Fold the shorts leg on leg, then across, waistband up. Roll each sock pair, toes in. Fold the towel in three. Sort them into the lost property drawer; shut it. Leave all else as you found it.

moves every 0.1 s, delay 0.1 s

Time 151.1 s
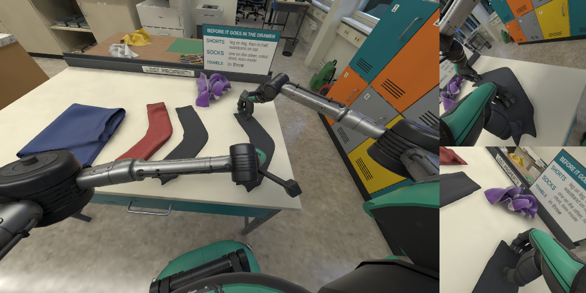C553 R533608380499600501456499590035t515521624i521572625m504570625r487570622l473574609e601555294 L533609305500600500450500414036t515479624i521428625m504428625r487429621l472427609e436563270 E483541

R502504498t500504500i500496500m500496500r500494500l500496500 L501503503t500496500i500504500m500504500r500504500l500505500
R502504497t500504500i500496500m500496500r500494500l500496500 L501503503t500496500i500503500m500504500r500504500l500505500
Rt500504500i500496500m500496500r500494500l500495500 L501503503t500496500i500503500m500504500r500504500l500505500
R502505498t500504500i500496500m500496500r500494500l500495500 L501503503t501495500i500503501m500504501r500504500l500505500
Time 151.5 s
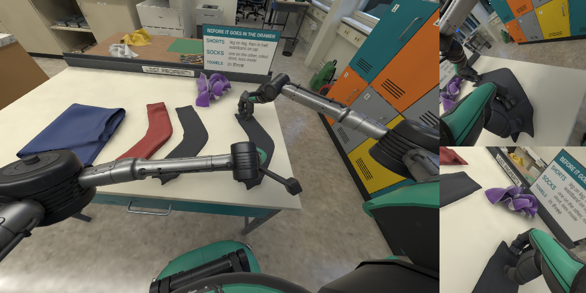C553 R533608379500600501456499590028t515524624i521568625m504566625r487564622l473570609e602555294 L534609306500600500450500414029t514476624i521432625m504432625r487433621l472432609e437563270 E483541

R502505498t500504500i500496500m500496500r500494500l500495500 L501503503t501495500i500503501m500504501r500504500l500505500
R502504497t500505500i500496500m500496500r500494500l500495500 L502503503t500495500i500504500m500504500r500504500l500505500
Rt500505500i500496500m500496500r500494500l500495500 L502503504t500495500i500505500m500505500r500504500l501505500
R501505498t500505500i500496500m500496500r500494499l500495500 Lt500495500i500505500m500505500r500504500l501505500
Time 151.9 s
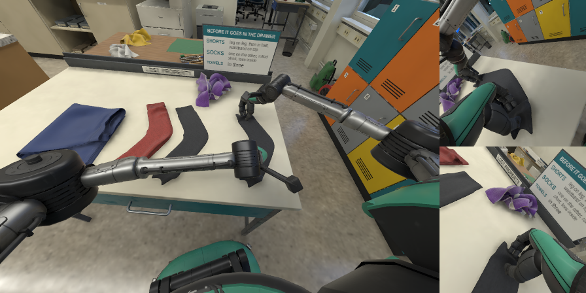C553 R534608378500600501456499590019t515528624i521563625m504561625r487556622l473563609e603555293 L535609307500600500450500414018t515470624i521437625m504437625r487438621l472439609e438563270 E483541

R501504498t500505500i500496500m500496500r500493499l500495500 L501503503t500495500i500504500m500504500r500504500l500505500
R502504498t500505500i500496501m500496501l500495500 L501503503t500495500i500505500m500505500r500505500l500505500
R502504498t500506500i500496501m500496501l500495500 L501503503t500495500i500505500m500505500r500505500l500505500
R502505498t500506500i500495500m500496500l500495500 L501503503t500494500i500505500m500505500r500505500l500505500
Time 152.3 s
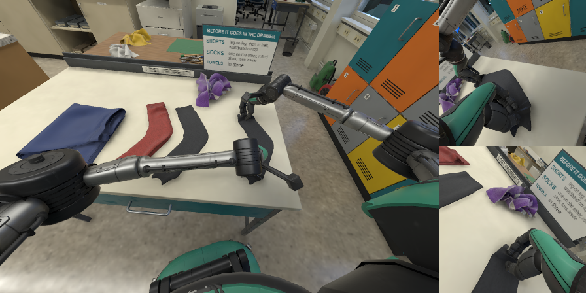C553 R534608377500600501456499590008t515534625i521558626m504555625r487548621l473556609e603554293 L535609308500600500450500414006t515465625i521443625m504444625r487444621l472446609e439563271 E483541

Rt500506500i500493500m500495500l500494500 L501504502t501494500i500505500m500505500r500505500l500505500
R501504499t500506500i500493499m500495500 Lt501493500i500505500m500505500r500505500
Rt500508500i500493499m500495500 L500503501t501496499i500506499m500505500r500505500
Rt500507499i500496499m500498499 Lt501494498i500503499m500501499
